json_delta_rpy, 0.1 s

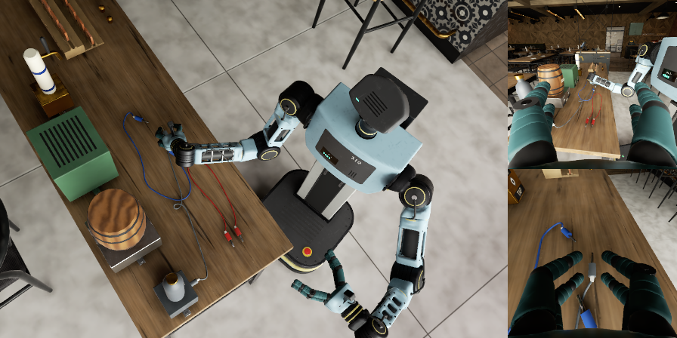R 326 -593 69, -31 -74 -60, -92 39 0, 25, tips 19 -21 131, 19 21 131, -19 21 131, -19 -21 131. L 472 142 406, -15 -99 -7, -99 15 -2, 112, tips 19 66 131, 19 -66 131, -19 -66 131, -19 66 131. Base. Camera 869 61 1683, -37 -17 -91, -64 76 12

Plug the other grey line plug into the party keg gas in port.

{}
